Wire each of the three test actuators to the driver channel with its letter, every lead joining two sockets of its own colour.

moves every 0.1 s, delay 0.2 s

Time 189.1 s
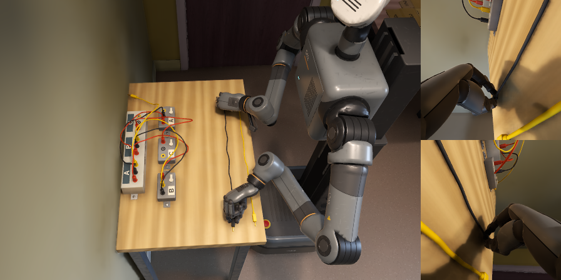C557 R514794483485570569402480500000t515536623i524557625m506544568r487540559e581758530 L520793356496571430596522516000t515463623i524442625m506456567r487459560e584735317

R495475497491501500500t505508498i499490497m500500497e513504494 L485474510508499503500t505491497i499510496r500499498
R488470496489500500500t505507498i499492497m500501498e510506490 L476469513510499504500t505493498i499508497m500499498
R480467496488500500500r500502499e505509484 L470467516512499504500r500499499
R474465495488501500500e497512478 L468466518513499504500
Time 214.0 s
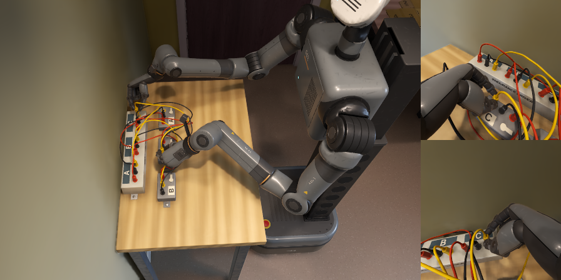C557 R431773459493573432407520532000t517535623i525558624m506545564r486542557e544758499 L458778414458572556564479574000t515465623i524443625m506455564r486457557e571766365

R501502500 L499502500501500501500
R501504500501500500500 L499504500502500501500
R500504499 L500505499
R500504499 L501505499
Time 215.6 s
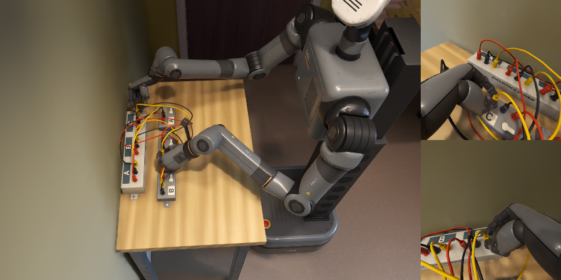C557 R432776459497573432406520526000t515537622i524557624m506545564r486542557e543757500 L458781414460570559568479570000t513464623i524445625m506455563r486457557e572766363

R498513499500503499500t508526489r500501500 L495512499500497500500
R500514499501513499500 L498512500500487500500
R501514498501518499500e514510496 L500511501500482499500e502504516
R501513498500516499500e512507500 L499511502500484499500e499502511
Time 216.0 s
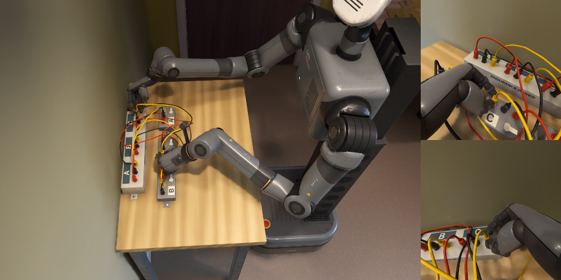C557 R431778459494573432406519530000t514537622i524557624m506545564r486543557e544758499 L457783413458570558566479572000t507462622i524447624m506455563r486457556e573766365

R498513499500503498500t506525489i498474486m500500499e503501504 L497511500500497499500e499500499
R496513499501490498500e494495509 L495511499500509499500e499498487
R496513499501491498500 L495510499500509498500
hold
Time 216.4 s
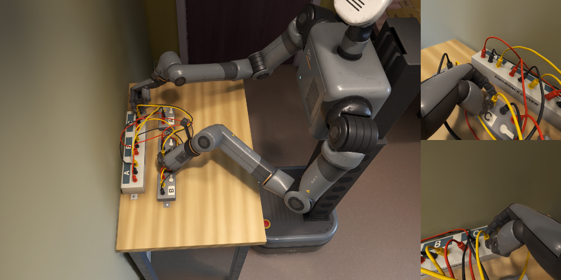C557 R432779459490573433408519535000t513538622i524556624m506545563r486543557e545758501 L457783414454569556561479576000t507461621i524447624m506455563r486457556e572766365

hold
R496511500501492499500 L496510499499504499500
R494512500501486499500 L495511499499508499500
R496512500500497498500 L495511499500509499500
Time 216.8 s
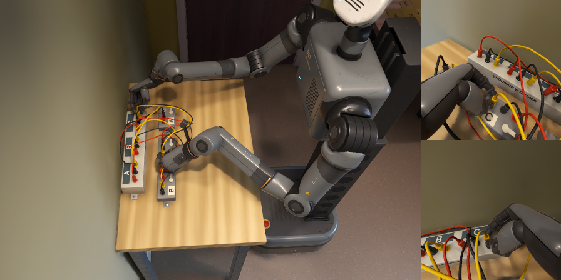C557 R431779459495573432406519528000t513538622i524556624m506545563r486543557e543757503 L457783413458570558565479573000t507461621i524447624m506455563r486457556e572766363

R499512500500511498500t507525490i498476487 L495511499500510499500
R501512500501517499500 L495512499499510499500
R501512499501516499500 L495511499499509499500
R499513500500504498500 L495510499500509499500t512474490i498525486
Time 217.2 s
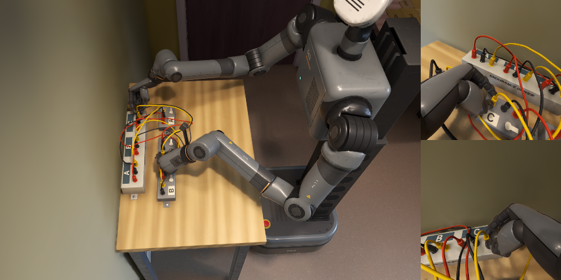C557 R431779459492573432407519532000t513537622i524556624m506545563r486543557e544757502 L457784413466570563574479564000t507461621i524447624m506455563r486457556e571764359

R496513501500491498500 L495510499500509499500
R496513501501491498500 L495509499499506499500
hold
hold
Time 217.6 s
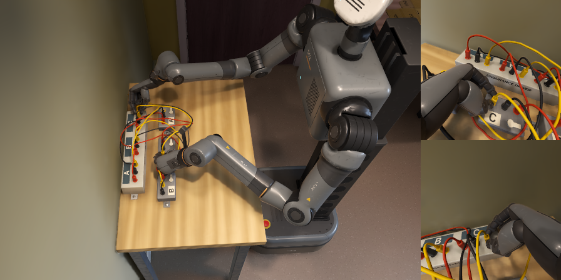C557 R431779459492573432407519532000t513538622i524556624m506545563r486543557e544758502 L457784413474570566581479554000t507462622i524447624m506455563r486458556e569762354

R498506501t508523490i498477488 L497505500500501499500t512475490i498524487
R499500501t508521492i498478490 L498500501t512477492i498522489
R499498501t508519493i498480491 L498498501t512478492i498521489
R499496501500500500500t508518493 L498496500t512479493i498520490
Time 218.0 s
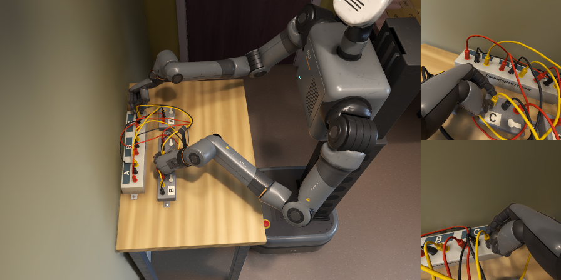C557 R431779459493574433408521532000t513538622i524556624m506545563r486543557e544758502 L457784413475570566581478554000t507462622i524447624m506455563r486458556e569762354

Rt508515495i499484493 Lt512480493
Rt508513496i499486494
Rt508515495i499485493 Lt512480494i499519491
Rt508517494i499483492
Lt512481494
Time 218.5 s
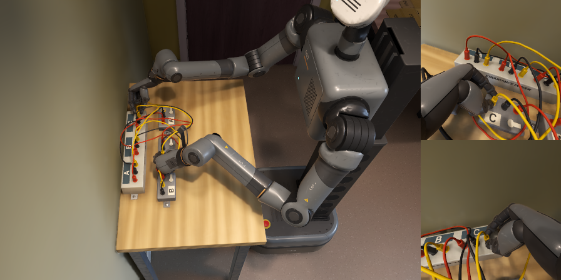C557 R431779459493574433408521532000t513537622i524557624m506545563r486543557e544758502 L457784413475571566581478554000t507462622i524447624m506455563r486458556e569762354

R500502499 L499502500
R500505499t506513496i499487495 L499506500
R500506499t502505499i499496499 L499506500t510487496i499512494m500500503r500500502
Rt500499500i500501500 L498506500t508498499i500500498m500500506r500501503
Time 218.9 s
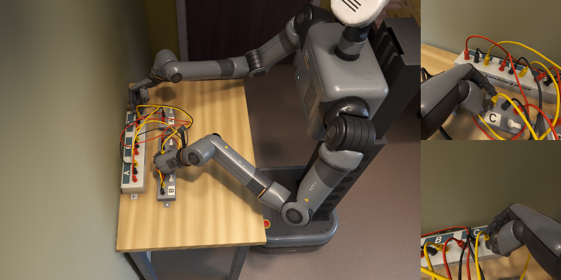C557 R431779459493574433408520532000t513537622i524556624m506545563r486543557e544757502 L457784413475571566581478554000t507462622i524447625m506455563r486458556e569762354

Rt500498500i500501500 Lt510507501i501492500m500502509r500503507
Rt500498500i500502500 Lt508507501i501491500m500501508r500502509
Rt500498500i500502500 Lt509506502i501492501m500500508r500501508
Rt500498500 Lt506503501i501496501m500499506r500499506
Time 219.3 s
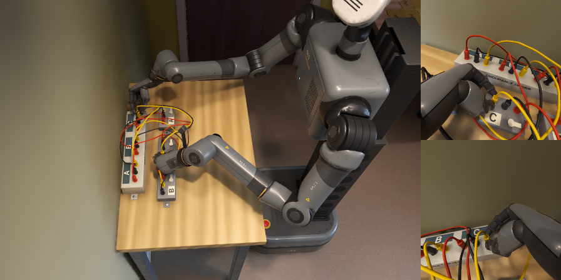C557 R431780459492573433408520532001t513535623i525559625m506545563r486543557e545758502 L457784414475571566582479554001t512467623i524442624m506456570r487460561e569762354

Li500500501m500499505r500499505
R499501499 Li500501500
R499498501t501499500i500501500m500499503r500499502 L497500497m500500501
R499494504t502499501m500499505r500498504 L498496496t500499500m500500499e497496492
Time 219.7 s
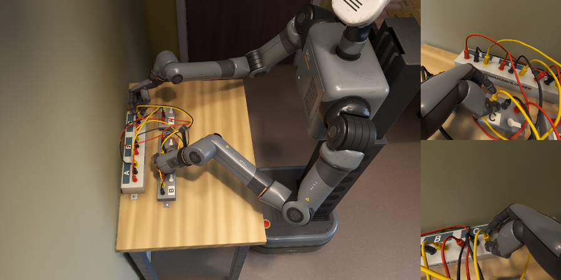C557 R431780459493574433408520532004t512533623i525560625m506545563r486543557e545758502 L457785414474571565581480555009t519472624i525437625m506456578r487460568e569762355

R500488507501499501500 L499488495501502500500m500500498
R502483510503498502500t502499501i500501500m500500506r500499505 L500479494499504500500t499498499m500500498r500499500
R503481512505496503500t502499500m500500505r500499505 L502470495497506500500t499497499m500500498r500500499
R503480513507494505500t502499500m500500505r500499505 L504466496496507499500t498498499m500500498r500500498
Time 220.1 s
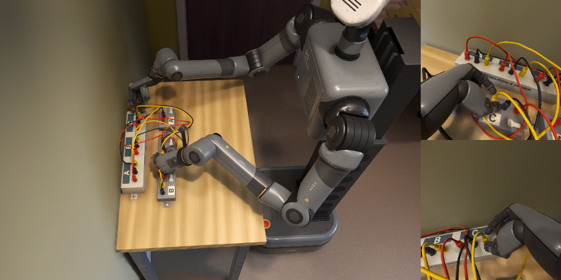C557 R431777460493574433407520532005t514532623i525561625m506544567r487541560e545757503 L457783413474571566581479554009t519472624i525438625m506456578r487460570e569762353

R503482512510492507500m500500504 L506465497494509499500t498499500
R504486510512490507500r500500502 L509466497491511499500r500500498
R503489509512489507500 L512466496491512499500e485482482
R502490509512490508500r500500501 L514468496491513499500
